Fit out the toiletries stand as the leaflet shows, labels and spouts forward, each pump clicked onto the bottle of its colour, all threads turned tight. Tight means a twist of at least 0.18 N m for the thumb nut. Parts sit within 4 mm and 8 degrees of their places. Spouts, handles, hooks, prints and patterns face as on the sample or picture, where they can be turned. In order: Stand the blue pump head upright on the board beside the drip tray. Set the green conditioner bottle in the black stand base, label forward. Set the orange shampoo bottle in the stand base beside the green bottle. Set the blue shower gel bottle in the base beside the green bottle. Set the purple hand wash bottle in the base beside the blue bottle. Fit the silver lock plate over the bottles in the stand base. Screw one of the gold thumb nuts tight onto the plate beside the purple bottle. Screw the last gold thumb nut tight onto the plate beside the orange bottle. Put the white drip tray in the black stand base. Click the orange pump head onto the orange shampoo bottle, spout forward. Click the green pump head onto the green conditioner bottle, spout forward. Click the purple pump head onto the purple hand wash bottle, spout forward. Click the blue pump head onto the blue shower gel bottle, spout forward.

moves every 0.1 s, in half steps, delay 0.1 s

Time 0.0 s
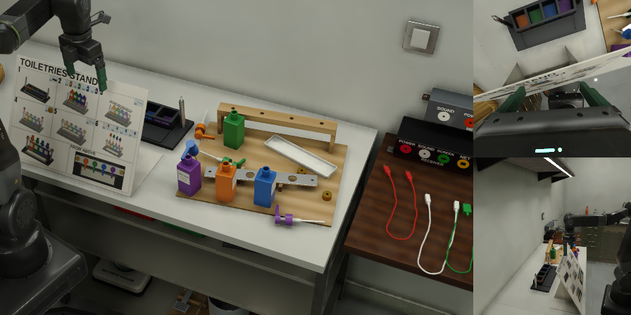C543 R403746592500600500581500441110e364670510

hold
R500496500
R500484500e500486500
R499470499e500470500
R499458499e500460500
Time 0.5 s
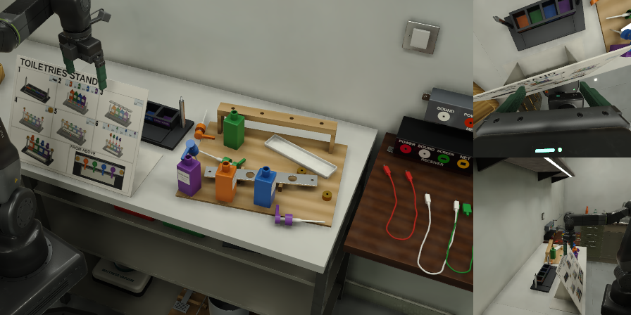C543 R403742592500600500581500441110e364667510

R501450499e499458499
R501450499e499458499
R499456499e500458500
R499458499e500458500
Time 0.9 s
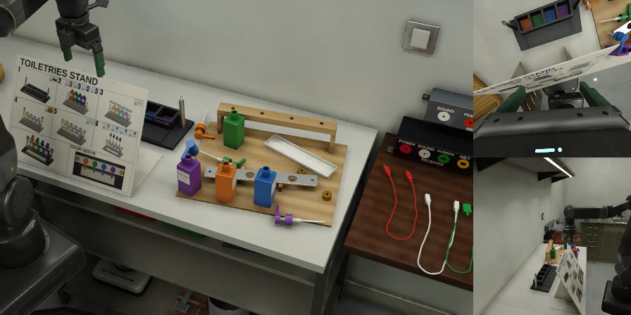C543 R403732592500600500581500441110e364658510

R500458500e500458500
R501460499e500458500
R501460499e500458500
R499458499e500458500
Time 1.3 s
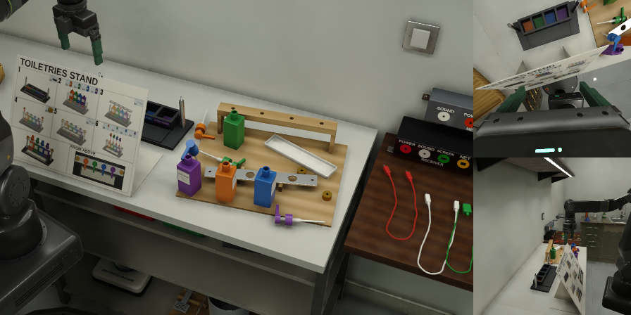C543 R403723592500600500581500441110e364648510

R499458499e500458500
R500458500e500458500
R501464499e501458501
R500476500e500462503
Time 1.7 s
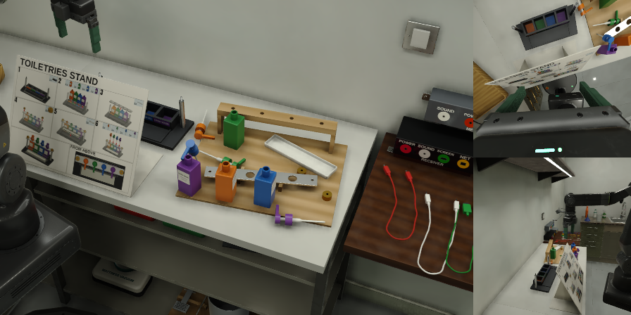C543 R403714592500600500581500441110e364639510

R499490499
hold
hold
hold
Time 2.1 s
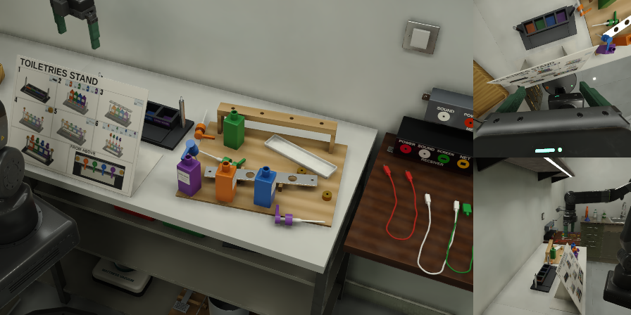C543 R403713592500600500581500441110e364637510

hold
R501498499
hold
R501498499 B500500501
R501498499500502500500 B500499503
R504498499 B500499504
R506500497500502500500 B500499505
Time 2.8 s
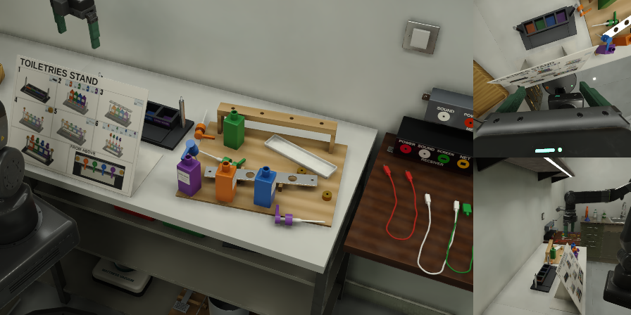C543 R403713592500600500580500441110e364637510

R506500497500502500500 B501498506
R506500494500502500500 B501498507
R508498494500504500500 B500498508
R509498494500504500500 B500498509
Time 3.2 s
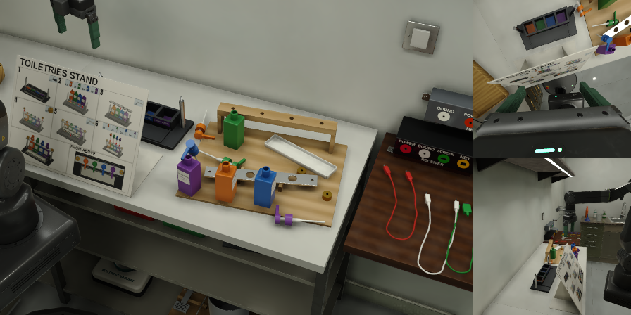C543 R403713592500600500581500441110e365637510

R509498494500504500500 B500497510
R510500493500504500500 B501497511
R510500493500504500500 B501497512
R510500493500506500500 B501497513
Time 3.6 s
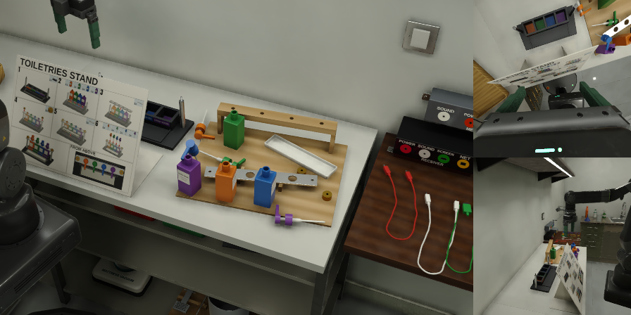C543 R403713592500600500581500441110e365637510

R513500493500506500500 B501496513
R513498491500506500500 B501496514
R513498491500506500500 B501496516
R513500491500506500500 B501496517
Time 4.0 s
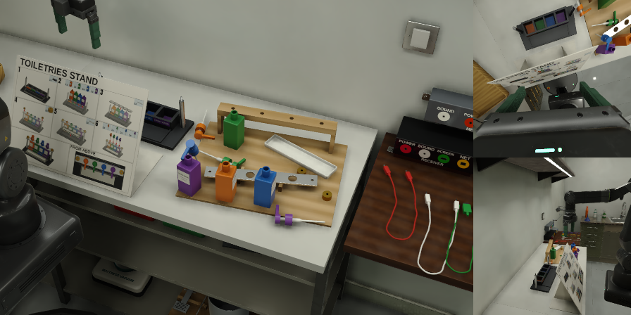C543 R404713592500600500580500440110e366637509

R516500491500506500500 B501496517
R516500492500508500500 B501495518
R515498490502508499500 B501495519
R517498489502508499500 B501495519
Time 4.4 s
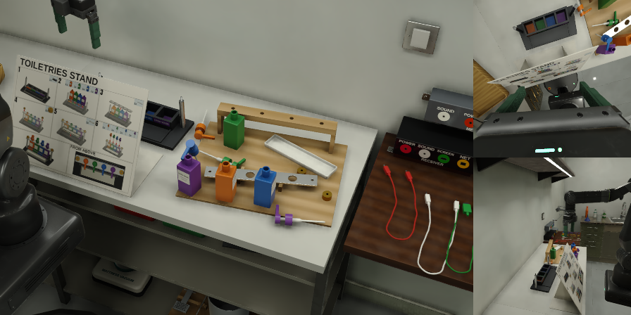C543 R403713592500600500580500440110e367637509

R517500490500508500500 B501495520
R517500490498508501500 B501495521
R519500489500508500500 B501494521
R519500489500508500500 B501494521
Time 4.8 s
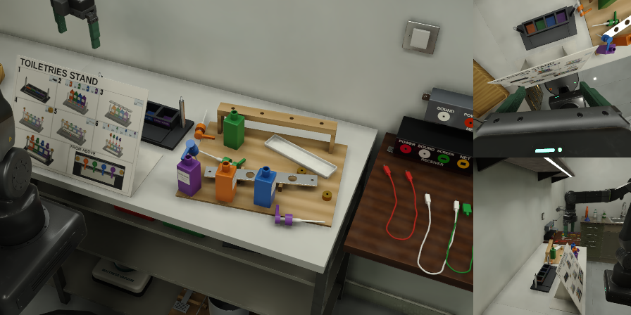C543 R403713592499600500580500441110e369637508

R520500487499510498500 B501494522
R520500487499510498500 B501494523
R519498489500508500500 B501494524
R521498488500508500500 B502494524
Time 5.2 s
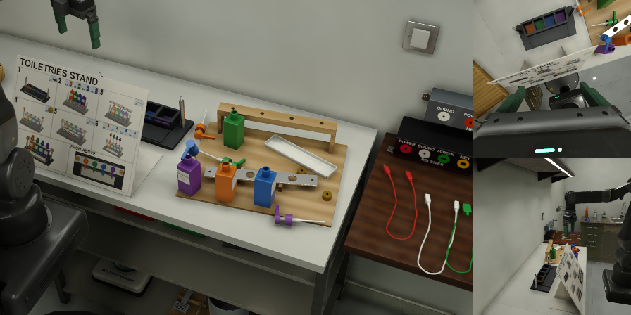C543 R403713592500600500580500440110e370637508

R521500488500510500500 B502494524
R521500489500510500500 B501494524
R520500487500510500500 B501494524
R522498485500510500500 B501493525
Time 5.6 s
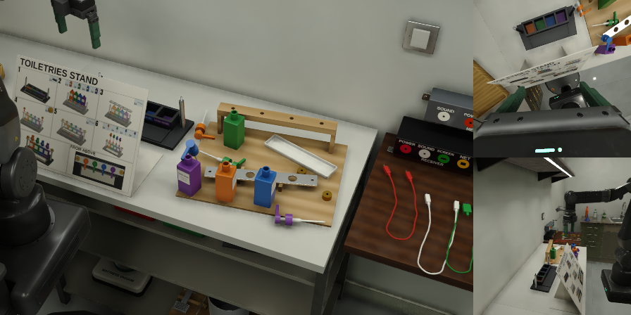C543 R403713592500600500581500441110e372637507

R523500487500510500500 B502493525
R523500488500510500500 B502494525
R521500489500510500500 B502494525
R519498488500510500500 B501493525
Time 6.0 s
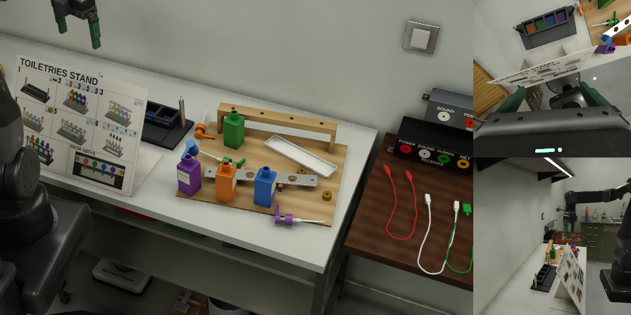C543 R404713592499600500580500441110e373637507

R523498487499510498500 B501493525
R522498486499510498500 B501494525
R521500487500510500500 B502494525
R519500488500510500500 B502494525
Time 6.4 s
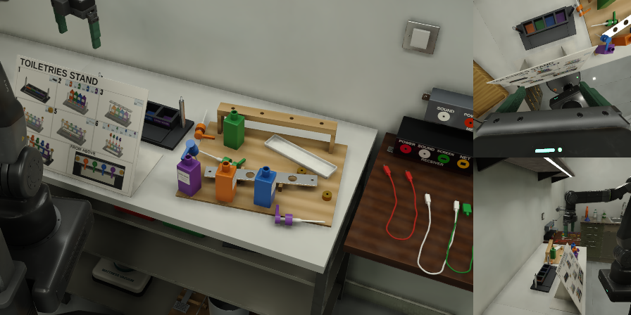C543 R403713592500600500580500441110e375637506

R522500489500510500500 B501493525
R522500488500510500500 B501493525
R521500486500510500500 B501494524
R520500489500508500500 B501494523
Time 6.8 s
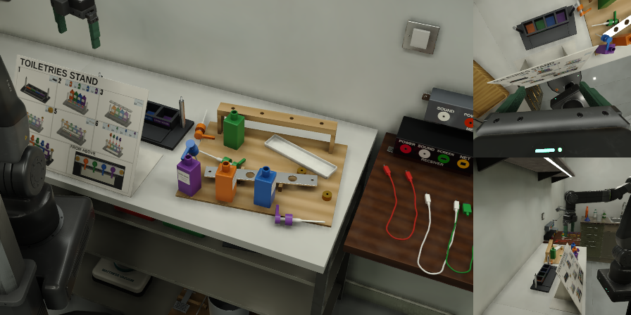C543 R404713592500600500580500440110e377637505

R518500490500508500500 B501494523
R520500488500510500500 B502494523
R520500488500510498500 B502494523
R518498489500508498500 B501494522
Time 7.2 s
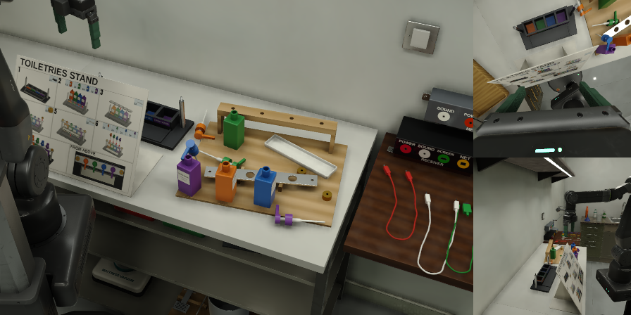C543 R403713592500600500580500441110e378637505

R519498489500508500500 B501495521
R517498490500508500500 B501495521
R517500490500508500500 B501495520
R517500490500508500500 B501495519
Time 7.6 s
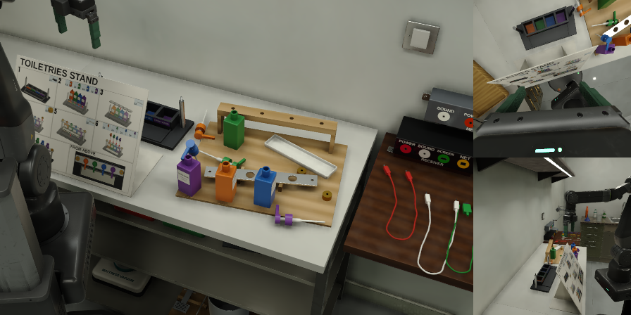C543 R403713592500600500581500441110e379637505

R515500491500508500500 B501495519
R513500491500508500500 B501495518
R514500491500506500500 B501495517
R516498491500506500500 B501496516
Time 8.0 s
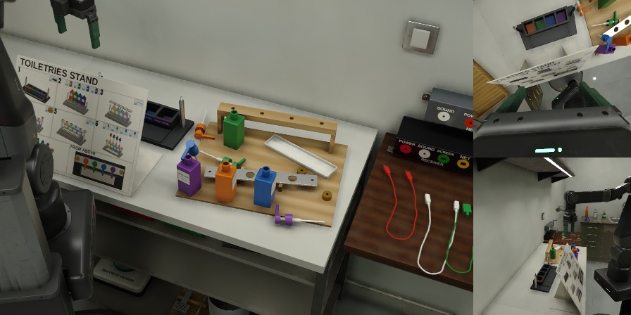C543 R403713592500600500580500441110e381637504

R514500492500506500500 B501496516
R512500492500506498500 B501496515
R512500494500506498500 B501496514
R510500494500506500500 B501497513
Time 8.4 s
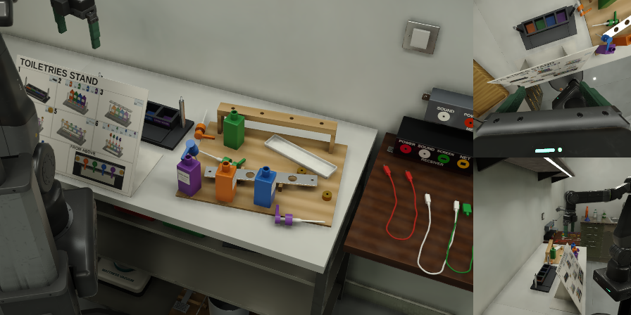C543 R403713592500600500581500441110e382637504

R508500494 B501497512
R508500494500504500500 B500497511
R508500494500504500500 B500497510
R508498494500504500500 B500498509
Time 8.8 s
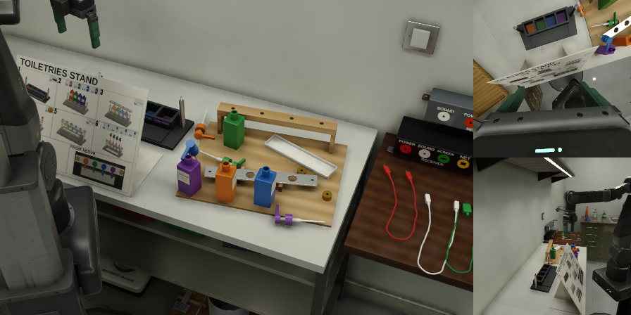C543 R403713592500600500581500441110e382637504

R506498496 B501498508
R504500496500502500500 B501498507
R504500496500502500500 B500498506
R504500498500502500500 B500499505
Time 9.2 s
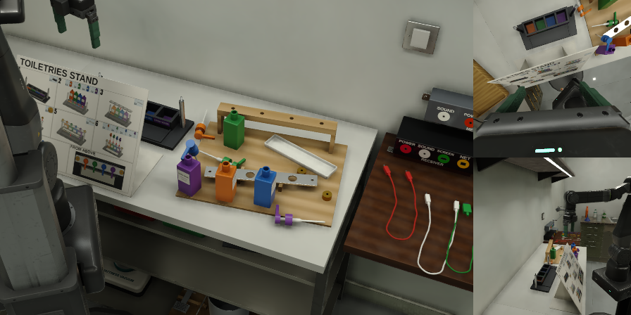C543 R403713592500600500581500441110e383637504

R502498498500502500500 B500499504
R500500498
R502500498 B500500501
hold
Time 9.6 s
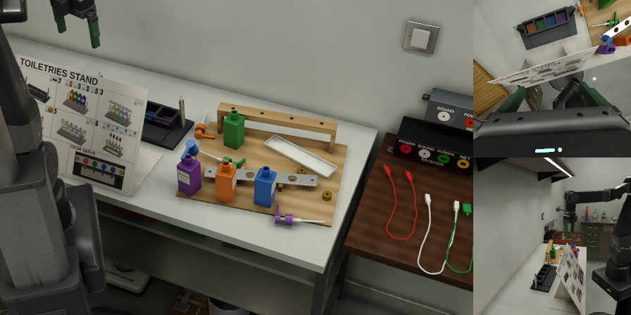C543 R403713592500600500581500441110e383637504

hold
hold
E497501
E479505
E449511
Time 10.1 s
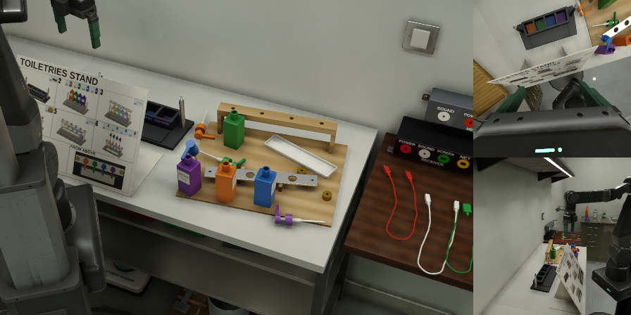C543 R403713592500600500581500441110e383637504

E416518
E392523
E384525
E396523
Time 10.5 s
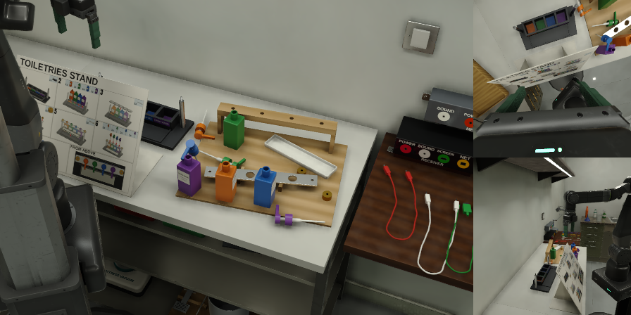C543 R403713592500600500581500441110e383637504

E425516
hold
hold
hold
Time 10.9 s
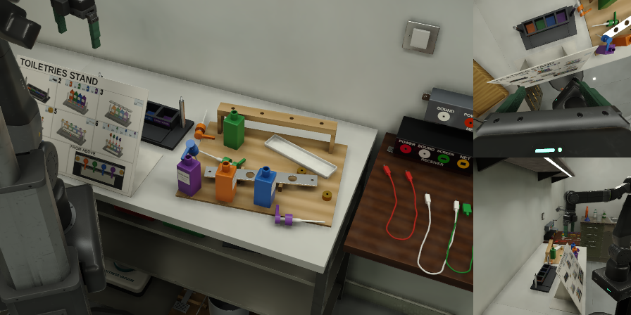C543 R403713592500600500581500441110e383637504

hold
hold
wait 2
R509504503500500500460
R522510507502498499460
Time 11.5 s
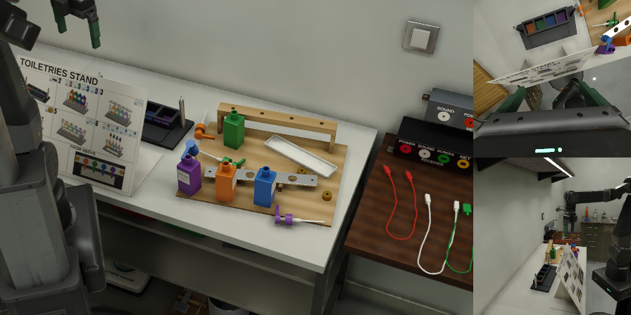C543 R404713592500600500581500441110e383637504

R543520517503498498460
R564530522505498497500
R581538530507496495500
R590544533508494494460
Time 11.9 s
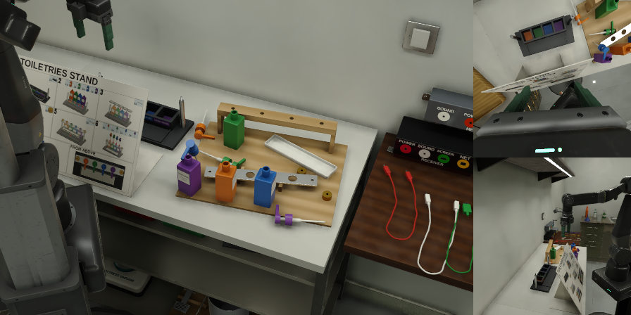C543 R417719597501600503582501443070e384637512

R596544534508494494475
R597544533508496494500
R596546531510496493500
R597548528510494493500
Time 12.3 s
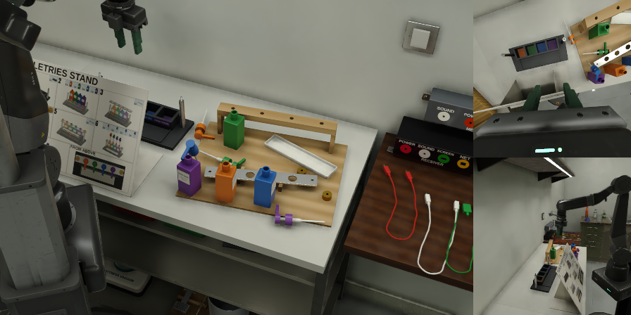C543 R438730604504599509584501446045e390638525

R595552515510494493500
R590558501510494493500
R580564479512494492500
R569566455512494492500
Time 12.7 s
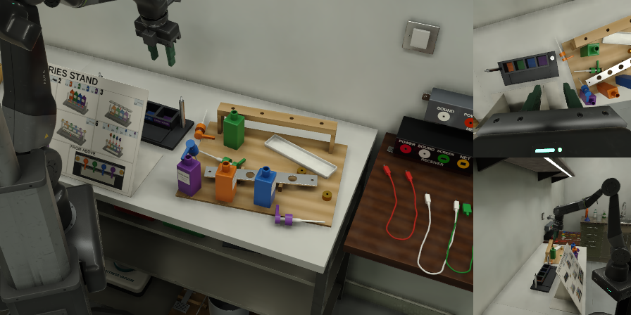C543 R458742605508598517587502450045e398641534

R551564433509494492500
R538562421509494492500
R525558413509496492500
R517554408508496494500
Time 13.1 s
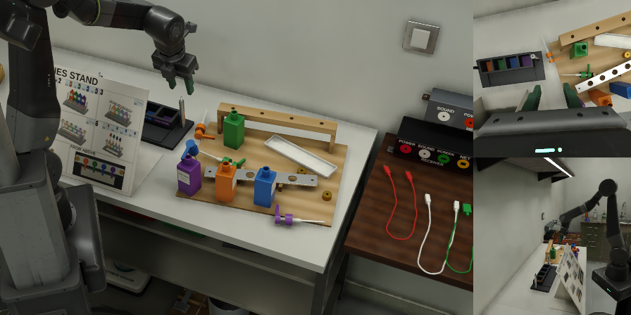C543 R467756589512596524589500454045e402641532

R514554408507496495500
R514556411505496494500
R510558430504496495500
R504556453502498496500
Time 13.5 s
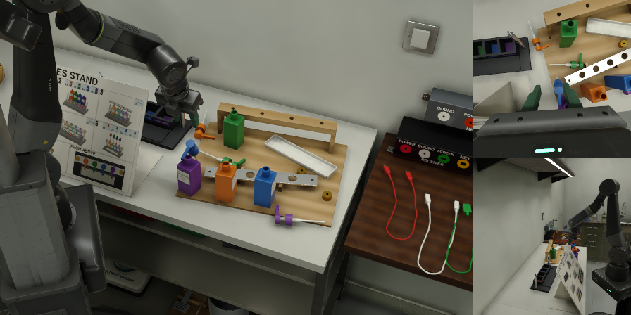C543 R471769571515594530590500457045e408642529

R501544477
R499530491
R498518497500500500500
R497508499
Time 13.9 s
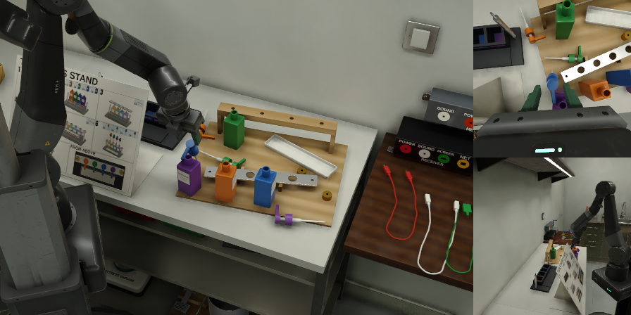C543 R471776568515594530590499457045e413644532

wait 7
R497498499
hold
hold
R499510503
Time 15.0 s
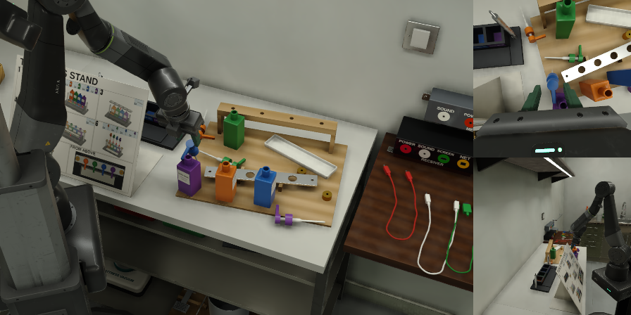C543 R471776568515594530590499457045e413644532

R502522506503502501500
R505534511503504501500
R506542513
R503538512
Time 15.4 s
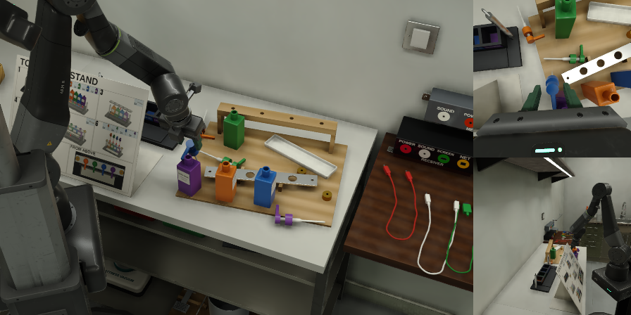C543 R472783570515594531589500455045e419647537

R503528508500500500497
R501516504
hold
R498500501500500500496
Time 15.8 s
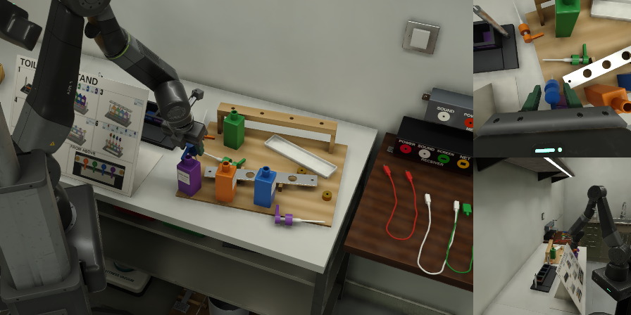C543 R473788571515594531589500455042e423649540

R498500501500500500497
hold
R499498498500500500497
hold
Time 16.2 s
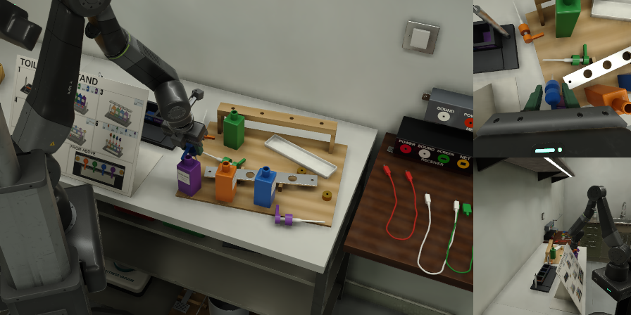C543 R473788571515594531589500455036e423649540

R499498498502500499497
hold
R497500499500500500497
hold
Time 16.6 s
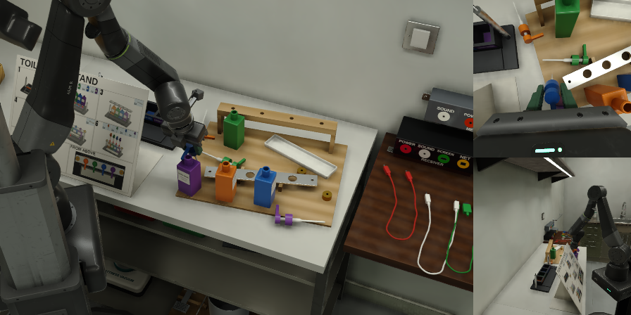C543 R473788571516594531589500455030e423649540

R497500499500500500497
hold
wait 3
R498490501
R498478501498500501500
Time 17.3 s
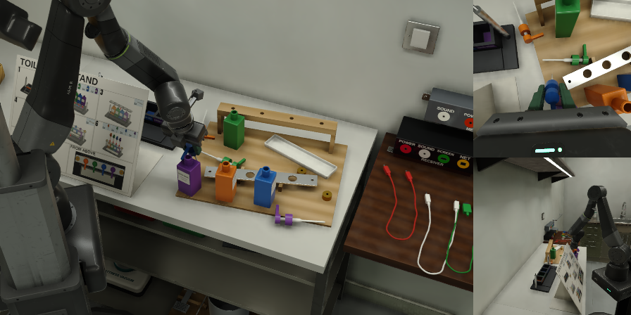C543 R473788571515594531589500455029e423649540

R506460501
R516446501498500501500
R537442504495500503500
R559442508489500505500
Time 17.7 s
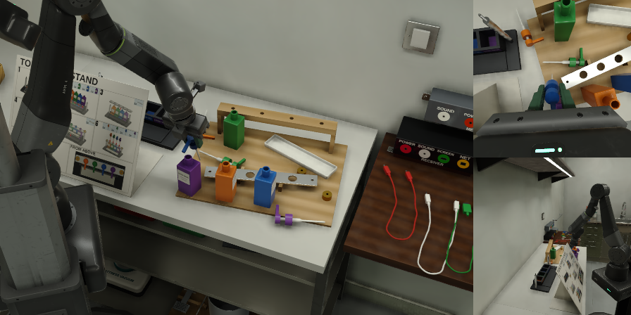C543 R475778572514594530589501455029e418646535

R574444520489498505500
R575446531489498505500
R572454548486500505500
R566462561485500506500
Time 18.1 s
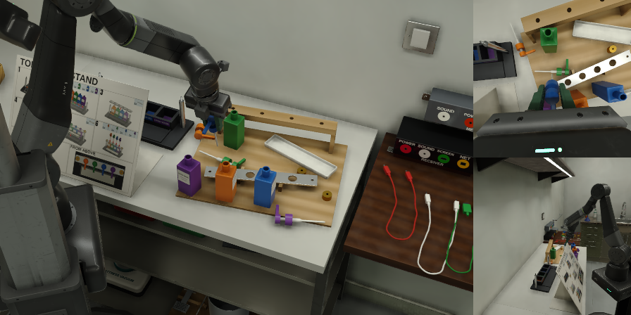C543 R491766577510597522590501456029e422648538

R563470571486498507500
R562472574487498506500
R561474575489498505500
R560472573488498503500
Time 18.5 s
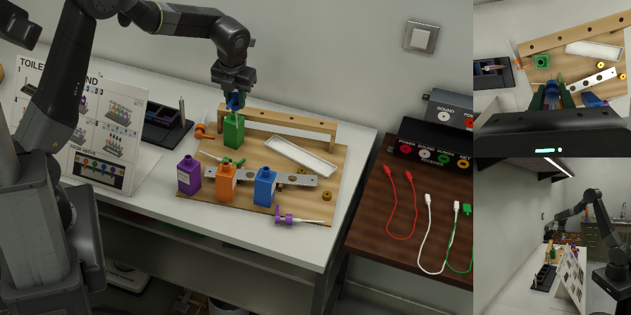C543 R506760592505599511590500457029e432658549

R560474573486498505500
R557478570489500505500
R544496554493500505500
R530514537495500503500
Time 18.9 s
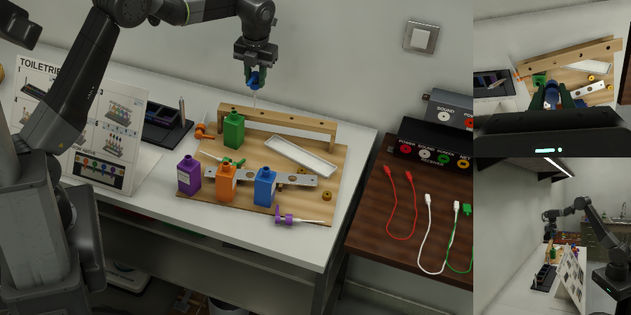C543 R519755608500600502591500458029e443672562

R515522519
R506522505
R499514498
hold
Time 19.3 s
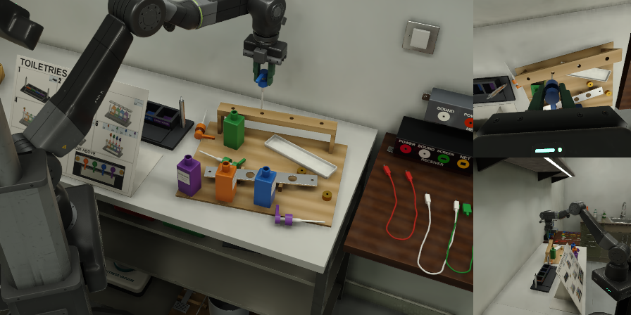C543 R522760612499600500591501458029e446677565

R499500498
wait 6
R498498497
hold
hold
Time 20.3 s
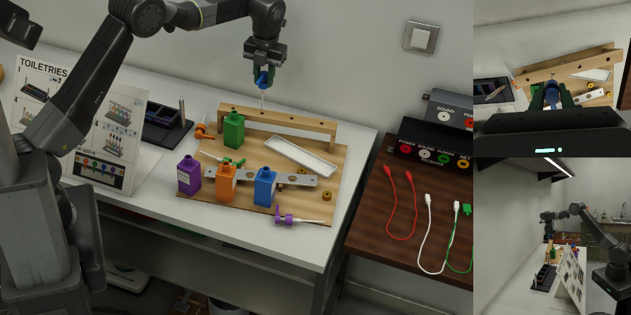C543 R522761611499600500591501458029e446677565

hold
R498502497501500497500
R497508495
R497516495
R498526497
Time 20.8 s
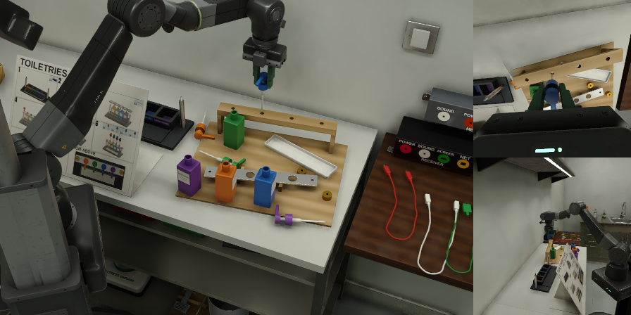C543 R522762611500600500591500458029e445676565

R499536498
R499542498
R498548497
R498548497
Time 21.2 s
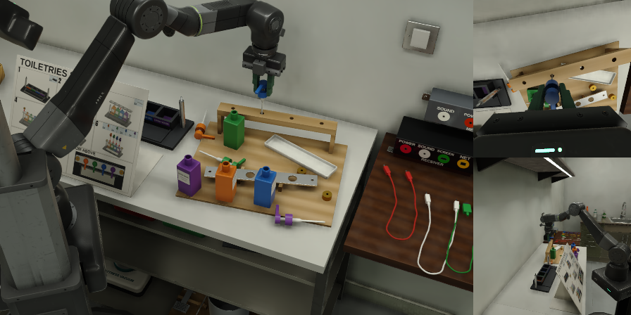C543 R522771611500600500591500458029e447679566

R499536498
R499524498
R499518498
R497516499
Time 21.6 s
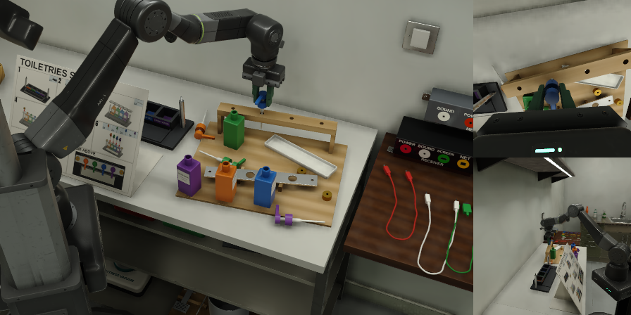C543 R522778611500600500591500458029e449682567

R497514499
R499514498
R499514498
R498512497
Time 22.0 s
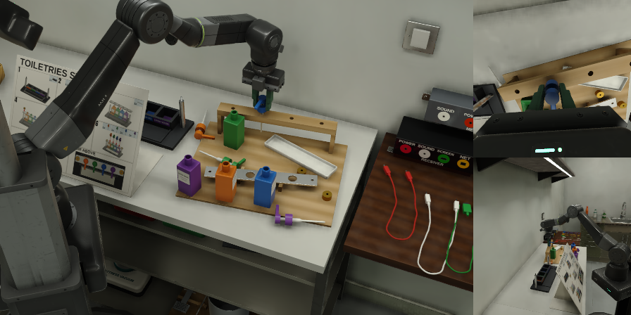C543 R522782611500600500591500458029e449683568

R498508497
R499504498
R499502498
hold
